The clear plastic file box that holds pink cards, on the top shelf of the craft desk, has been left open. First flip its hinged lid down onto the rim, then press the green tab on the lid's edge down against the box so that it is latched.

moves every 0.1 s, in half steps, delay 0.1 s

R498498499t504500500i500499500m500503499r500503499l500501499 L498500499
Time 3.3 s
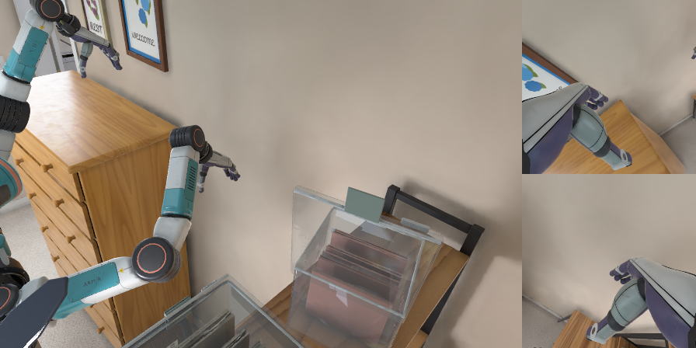C534 R470667485500600500571500570093t515490622i521603619m504605623r487605619l472601598e444665400 L379598532500600500429500430093t515510622i521397619m504395623r487394619l472399598e324616487

Rt518514499i500489503m500514495r499510496l497505497
Rt517512501i500486503m500514495
Rt515511501i500486503m500514495l497505497
Rt512508500i500486502m500510496r499505497l498505497
R500500500t512505499i500487501m500508497r499505497l498505496
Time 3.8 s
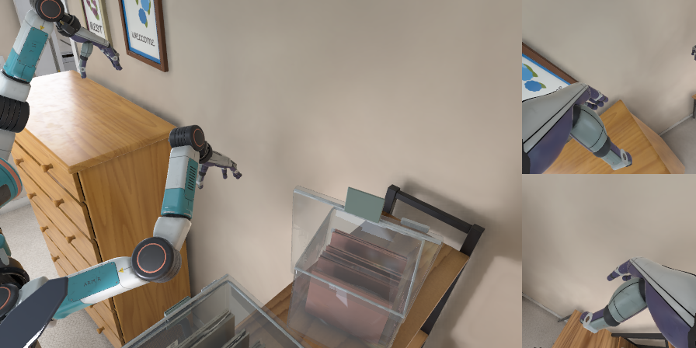C534 R470667485500600500571500570087t533502623i521589622m504621617r487615615l468607595e444665400 L379598532500600500429500430093t515510622i521397619m504395623r487394619l472399598e323616488

Rt511503498i500486500m500507497r499505497l499504496
Rt509501498m500506498r499505497l499503497
Rt509500497m500504498r499505497
Rt509500497r500505496
Rt509500497r500505496
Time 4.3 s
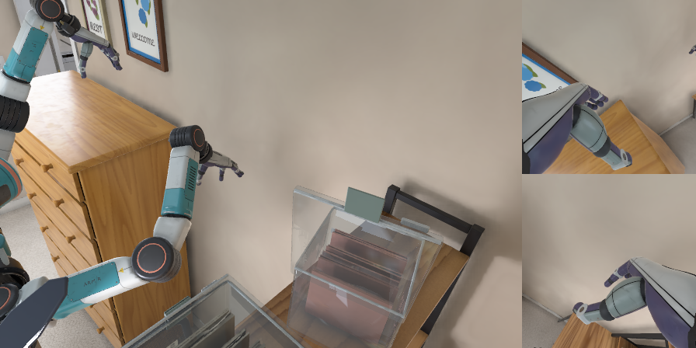C534 R470667485500600500571500570080t551507619i521573623m504631613r485623610l467612591e444665400 L379598532500600500429500430093t515510622i521397619m504395623r487394619l472399598e323616488

Rt508500497r500504497
Rt508500497
Rt505499498
R498494499t503498499r500501499 L498494499e505496494
R498486499t501497499e499482494 L498484499e506486492
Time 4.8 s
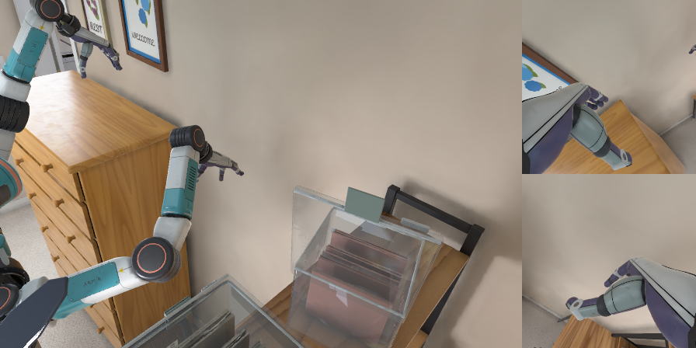C534 R470667485500600500571500570081t561506616i521573623m504631613r485627607l467612591e444665400 L378598532500600500429500430093t515510622i521397619m504395623r487394619l472399598e323616488

R498472499t501496499e498466493 L500472497e502474497
R500460497t501496500e498454493 L500462497e502462497
R498452499e496448495 L498452499e504456491
R498444499t500497500e494442498 L497442500e502452491
R498446499t500496500e496444499 L500444500e498454496
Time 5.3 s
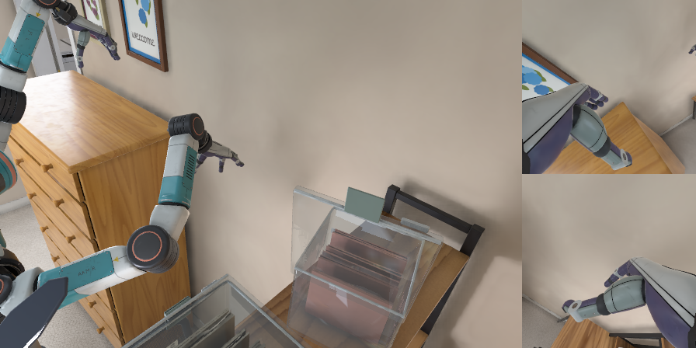C534 R470657485500600500571500570086t563500615i521573623m504631613r485628607l467612591e443656399 L378588532501600500429501430093t515510622i521397619m504395623r487394619l472399598e325608486

R500450500t500496499e497448498 L500448500e498456499
R500456500t500496499e498452499 L500452503e500456500
R500454500e498452499 L503452502e498456499
R500456500t500498500e500454497 L502452501e500456500
R498454499t500498500e500454497 L500452500e500456500
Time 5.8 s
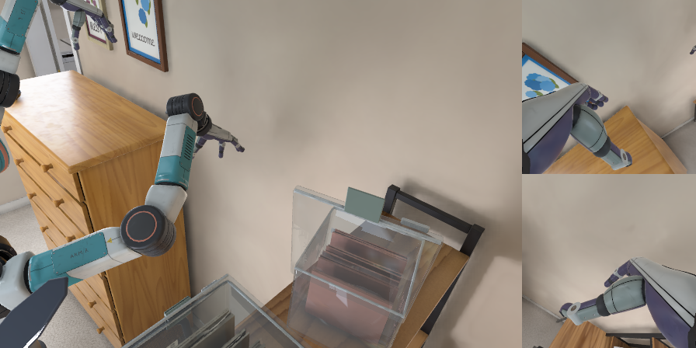C534 R471642485500600500571500570092t563495614i521573623m504631613r485628607l467612590e442639399 L378574532502600501429502430093t515510622i521397619m504395623r487394619l472399598e325593485

R498456499e500454497 L499452502e500456500
R498454499e498452499 L500452503e500456500
R500454500e498452499 L502450501e498456499
R500456500t500499500e500452497 L502452501e498456499
R498462499e501456496 L500458500499500502500e502458501
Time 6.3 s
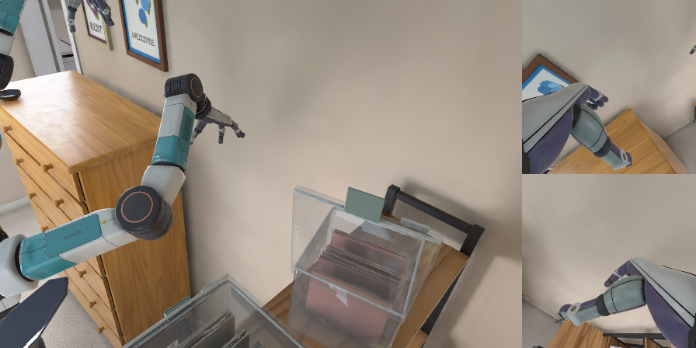C534 R471630485500600500571500570093t563494614i521573623m504631613r485628607l467612590e442626398 L378562532501600501429502430093t515510622i521397619m504395623r487394619l472399598e325580485

R498472499e502466494 L500470500e492466511
Re501482496 L500484500e493484510
R500496500 Le498498503
hold
hold
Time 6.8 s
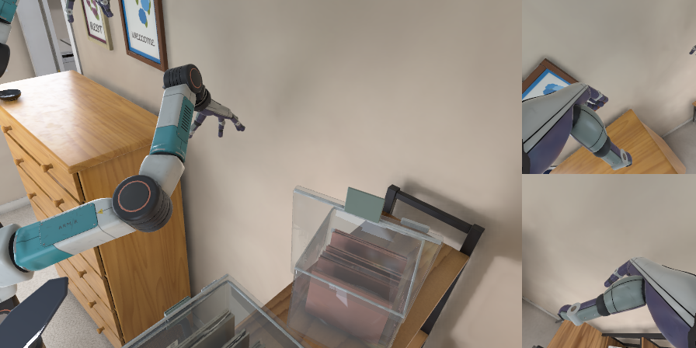C534 R470627485500600500571500570093t562493614i521573623m504631613r485628607l467612590e442621397 L378558532501600500429501430093t515510622i521397619m504395623r487394619l472399598e324576487

L498498496
hold
R499492502502502507500
R498486503505506516500
R496474505510510527500
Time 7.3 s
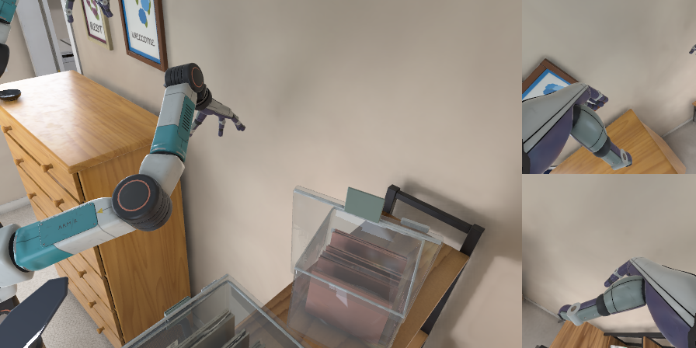C534 R470626485496600501572502569093t563493614i521573623m504631613r485628607l467612590e442621398 L378558532501600500429501430093t515510622i521397619m504395623r487394619l472399598e323576487

R497464508515512541500
R495458506520512550500
R494458505524512555500
R496458502526512559500
R497460500528510560500
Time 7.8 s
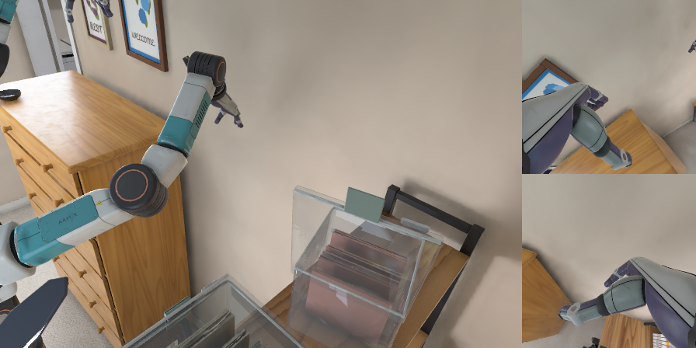C534 R468616488455587520574523563093t563493614i521573623m504631613r485628607l467612590e439618404 L378558532501600500429501430093t515510622i521397619m504395623r487394619l472399598e323576487

R496464499529508559500
R495464496529506559500
R495464494525504561500
R493468492524500562500
R492468491522496561500
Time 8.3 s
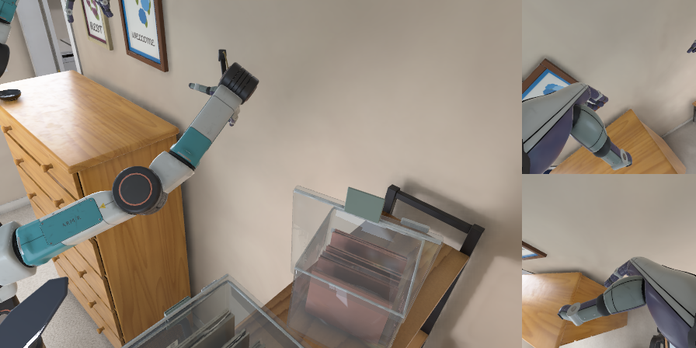C534 R465604488419542540557546568093t563493614i521573623m504631613r485628607l467612590e439619406 L378558532501600500429501430093t515510622i521397619m504395623r487394619l472399598e323576487

R492468487521494563500
R492468484518492563500
R494470481515490564500
R497470478516486562500
R498470476516484562500
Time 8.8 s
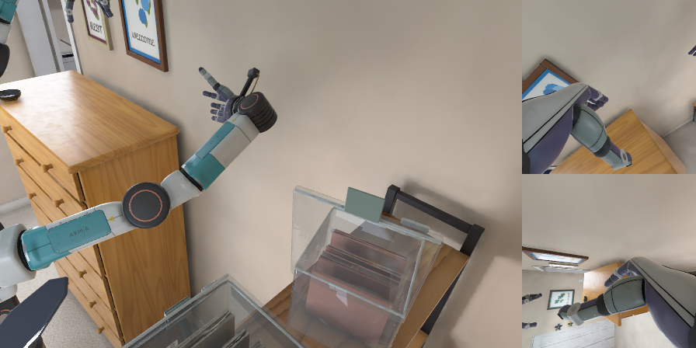C534 R463592483409476534516556581093t563493614i521573623m504631613r485628607l467612590e442630406 L378558532501600500429501430093t515510622i521397619m504395623r487394619l472399598e323576487

R499470472516482562500
R502472467516480562500
R504472461516476559500
R502470457516476559500
R501470448518476560500
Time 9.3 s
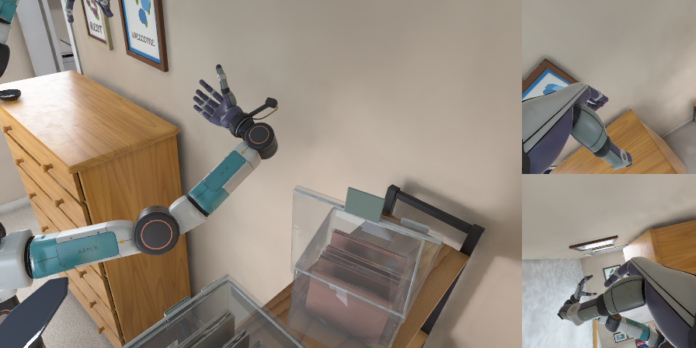C534 R465582473434426511470540587093t563493614i521573623m504631613r485628607l467612590e445649404 L378558532501600500429501430093t515510622i521397619m504395623r487394619l472399598e323576487

R502474440518474560500
R505474429517472558500
R507476420517472558500
R506478412514474558500
R505480406514474558500
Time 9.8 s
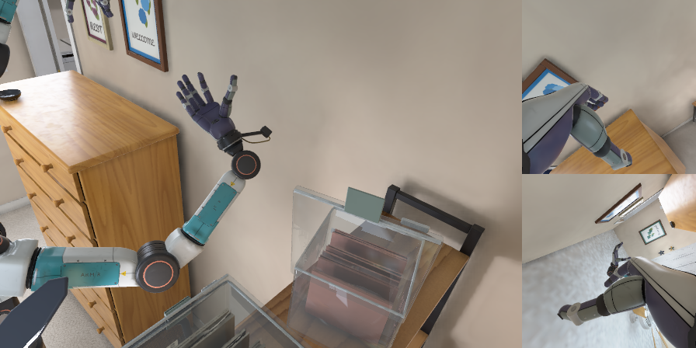C534 R468575455478403489439505579093t563493614i521573623m504631613r485628607l467612590e443669399 L378558532501600500429501430093t515510622i521397619m504395623r487394619l472399598e323576487

R505482399514474558500
R506484398513474557500
R505484396513476557500
R506484395511478556500
R506484395512478554500
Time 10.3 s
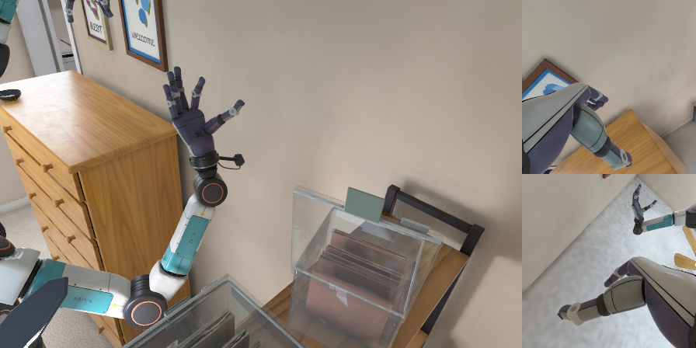C534 R474571424541411480433456560093t563493614i521573623m504631613r485628607l467612590e436691388 L378558532501600500429501430093t515510622i521397619m504395623r487394619l472399598e323576487

R505482392512478554500
R507482393515478554500
R509484394518476553500
R510488393521476553500
R510492393523478552500
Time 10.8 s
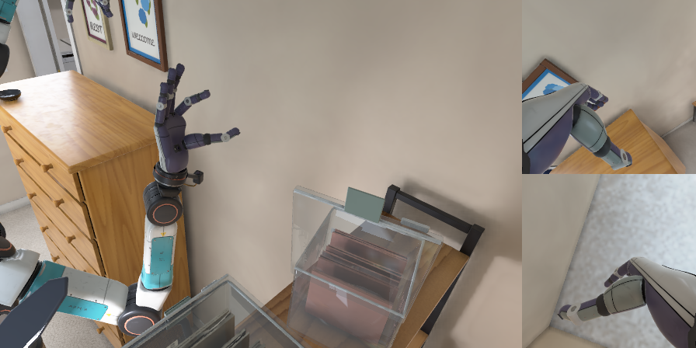C534 R478568398579441484451423540093t563493614i521573623m504631613r485628607l467612590e434694388 L378558532501600500429501430093t515510622i521397619m504395623r487394619l472399598e323576487

R513496392530482550500e522442554
R517498393534486548500e526426562
R523502398541492545500e525410563 Le504500495
R528502399548500546500
R530500405552506544500
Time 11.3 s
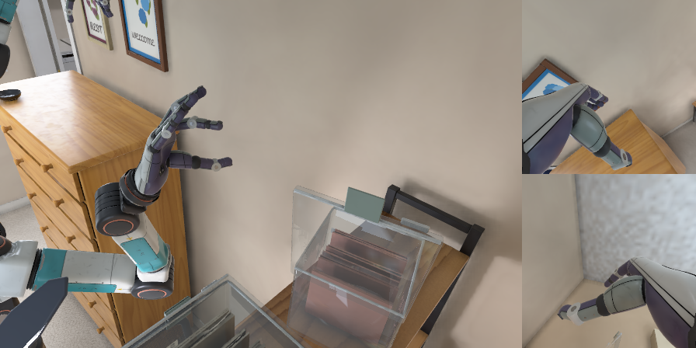C534 R485570366599492485492400501093t563493614i521573623m504631613r485628607l467612590e441672403 L379558532501600500429501430093t515510622i521397619m504395623r487394619l472399598e324576486

R529498414553512539500
R528496419553518537500
R524496423555524533500
R520496430551528528500
R516494438545530521500
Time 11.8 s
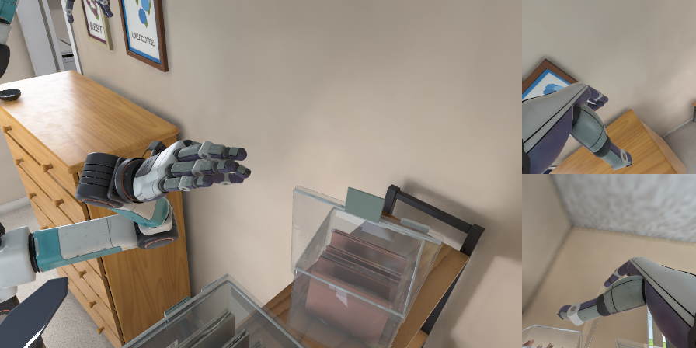C534 R492572345592533477519414452093t563493614i521573623m504631613r485628607l467612590e441643414 L378558532501600500429501430093t515510622i521397619m504395623r487394619l472399598e324576486

R515496449535528513500
R513496462524522505500
R508496479512514501500
hold
hold
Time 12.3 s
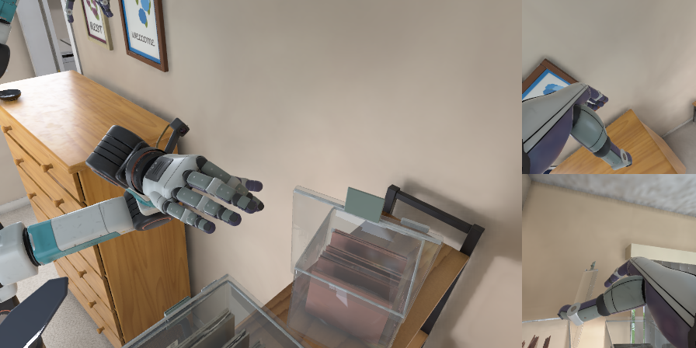C534 R496572336585543471514427433093t563493614i521573623m504631613r485628607l467612590e440635414 L379558532501600500429501430093t515510622i521397619m504395623r487394619l472399598e324576486

R498498499
hold
hold
R498498499502500501500
R497498498
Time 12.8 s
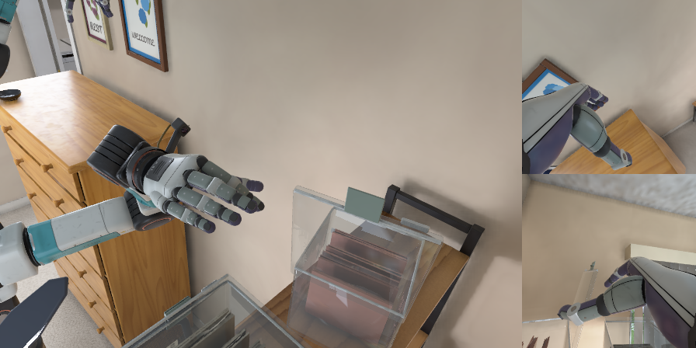C534 R496572336585543471514427433093t563493614i521573623m504631613r485628607l467612590e440635414 L378558532501600500429501430093t515510622i521397619m504395623r487394619l472399598e324576486

hold
hold
hold
R515498484
R528496469
R541498458500502500500
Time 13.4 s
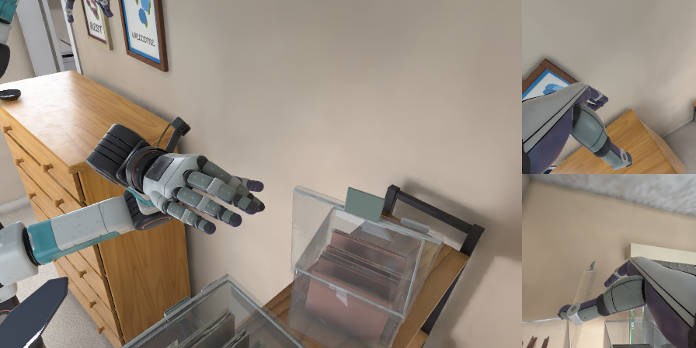C534 R497572334585544471515427433093t563493614i521573623m504631613r485628607l467612590e441633411 L378558532501600500429501430093t515510622i521397619m504395623r487394619l472399598e324576486

R551498455
R557498460
R557498467
R554496478496500502500
R550494490492500507500
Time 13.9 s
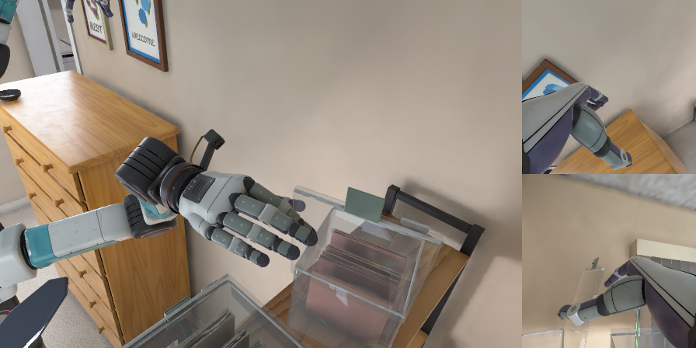C534 R510572325585544471514428433093t563493614i521573623m504631613r485628607l467612590e444631402 L378558532501600500429501430093t515510622i521397619m504395623r487394619l472399598e324576486

R540490513489500512500
R531488533484500515500
R524490545481498519500
R525494546481498519500
R525500543481498519500
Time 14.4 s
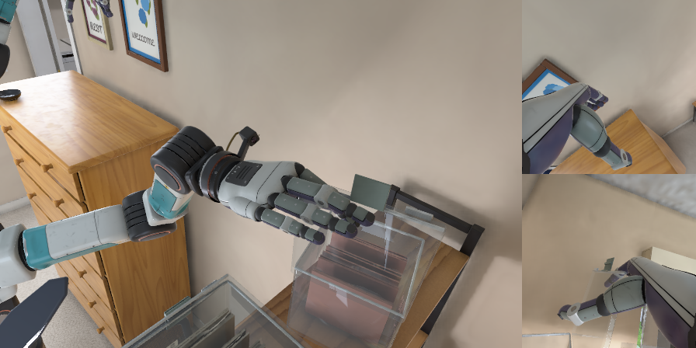C534 R521570329579550465524422442093t563493614i521573623m504631613r485628607l467612590e444629399 L378558532501600500429501430093t515510622i521397619m504395623r487394619l472399598e324576486

R526506542481498519500
R526510542481498519500
R525514543481498519500
R525518543482498517500
R523522539482498517500
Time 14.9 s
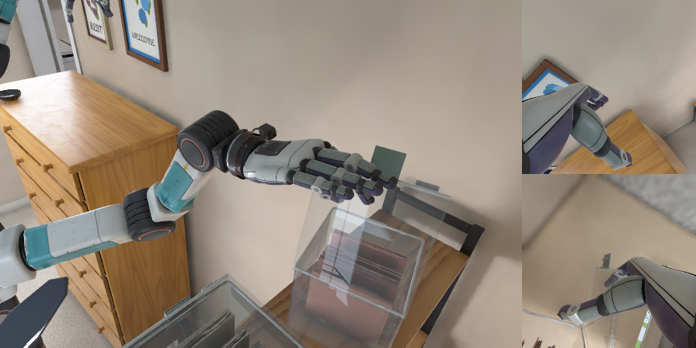C534 R528573342569557456540419458093t563493614i521573623m504631613r485628607l467612590e444631401 L378558532501600500429501430093t515510622i521397619m504395623r487394619l472399598e324576486

R521526535482498517500
R519528531484498515500
R515526526485498514500
R513524522488498513500t501496499
R508522523490500510500
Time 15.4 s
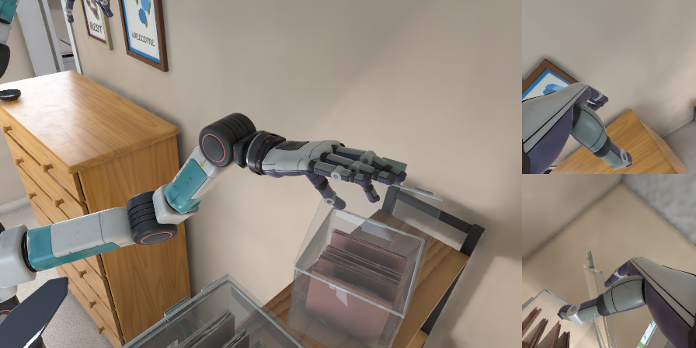C534 R534580350562559448553420472093t563493614i521573623m504631613r485628607l467612590e444635402 L378558532501600500429501430093t515510622i521397619m504395623r487394619l472399598e324576486

R503518527491500508500t500498499
R498510533t500502500
R494502535499498502500t500503501
R497502538500496503500t500503501
R503502540502496504500t500501500
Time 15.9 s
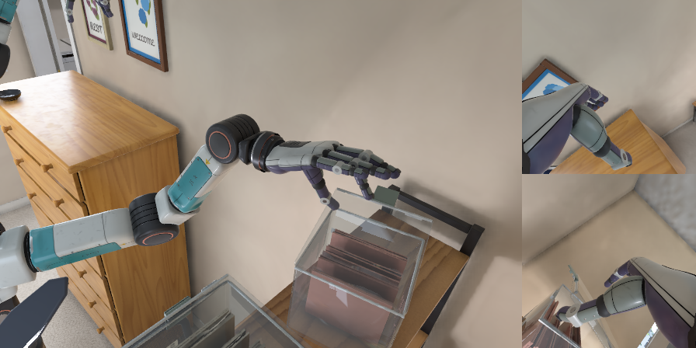C534 R534583358559559445557421476093t563491614i521573623m504631613r485628607l467612590e444638406 L378558532501600500429501430093t515510622i521397619m504395623r487394619l472399598e324576486

R511502538503494502500t500501500
R517504535504492505500
R512502521
hold
hold
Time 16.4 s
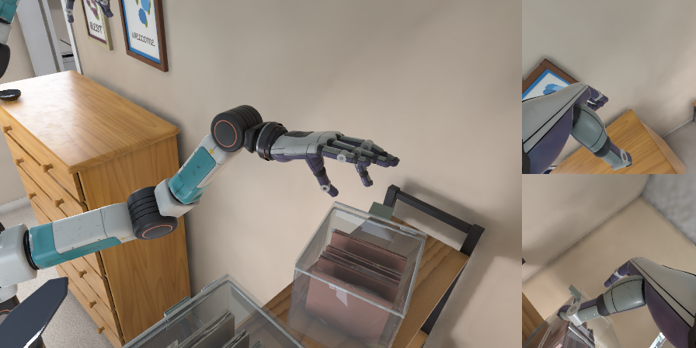C534 R537584367559563449561424478093t563493614i521573623m504631613r485628607l467612590e442636408 L378558532501600500429501430093t515510622i521397619m504395623r487394619l472399598e324576486

hold
R512512504503494502500
R526526509505488506500
R534534511506486509500
R536538512506484509500
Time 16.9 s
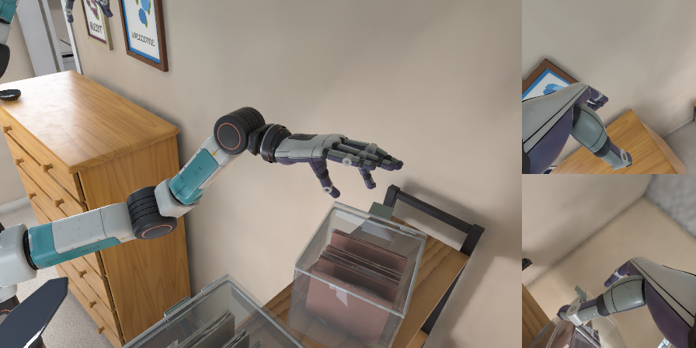C534 R540588369560566454564426479093t563493614i521573623m504631613r485628607l467612590e443635407 L378558532501600500429501430093t515510622i521397619m504395623r487394619l472399598e324576486

R528538509504488508500
R518536506504492505500e500508503
R508530506502496507500
R501524506504498508500
R499520502506500509500
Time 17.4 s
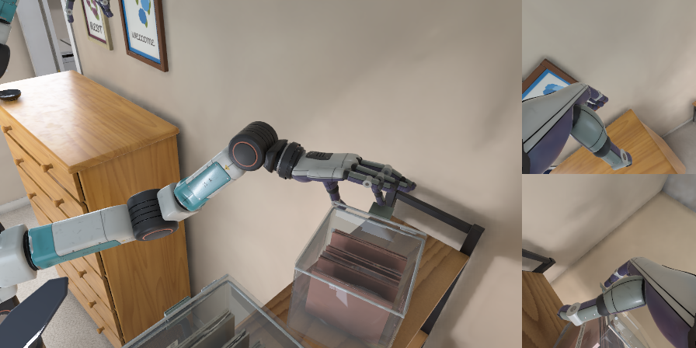C534 R546598371558571461571432482093t563493614i521573623m504631613r485628607l467612590e443636407 L378558532501600500429501430093t515510622i521397619m504395623r487394619l472399598e324576486

R498518499504500511500i500498500
R498516496504500511500i499497500
R498514493506500512500i499495500
R494512491504500511500i499494500
R492510487504500508500i500495500
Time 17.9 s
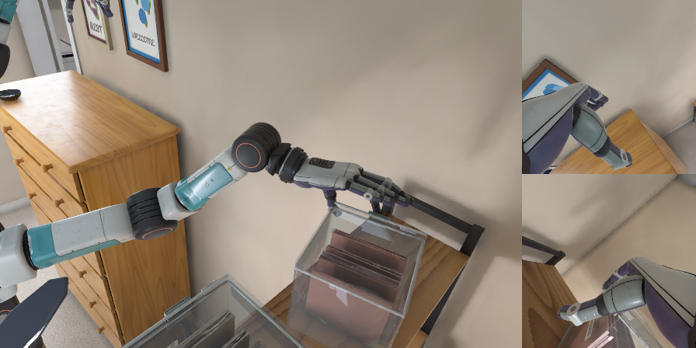C534 R546603371551579465578441479093t563493614i520572623m504631613r485628607l467612590e443634406 L378558532501600500429501430093t515510622i521397619m504395623r487394619l472399598e324576486

R491510486i500497500
R491508486500500503500i501501500
R496506492500500503500i501505500
Ri501506500
Ri500506499
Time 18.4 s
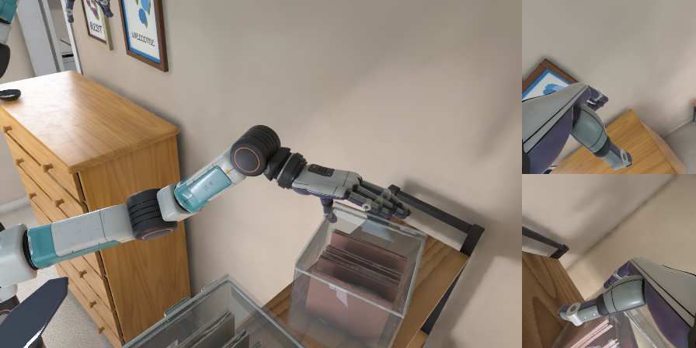C534 R544605369548581466580444479093t563493614i522572623m504631613r485628607l467612590e443635406 L378558532501600500429501430093t515510622i521397619m504395623r487394619l472399598e324576486

R498498496i499506499
Ri498503499
Ri497499500
Rt493500503i498506501m500490505r501490506l501497503
R498492509t460500508i500526497m500473509r502479512l505490508
